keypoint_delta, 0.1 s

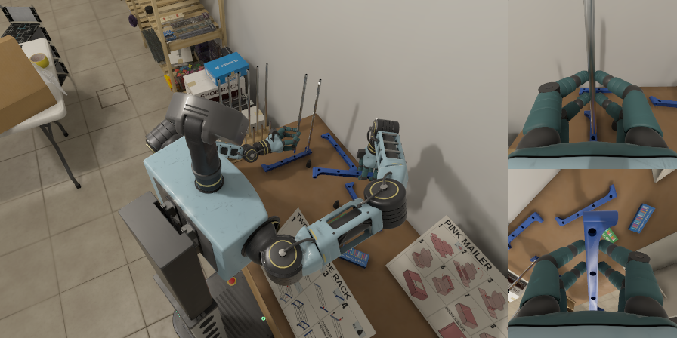R 382 1004 714, -1 100 0, -12 0 -99, 14, tips 19 -15 131, 19 15 131, -19 15 131, -19 -15 131. L 169 1108 988, 90 1 44, 44 2 -90, 4, tips 19 9 131, 19 -11 131, -19 -9 131, -19 11 130. Base. Camera 1273, -1 81 59, 100 1 0

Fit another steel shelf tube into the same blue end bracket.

R500500500498500486502500513t500505498i500491497m500493498r500509497 L500504500498498504502498496t500488495i500519490m500520489r500482491 B500500500
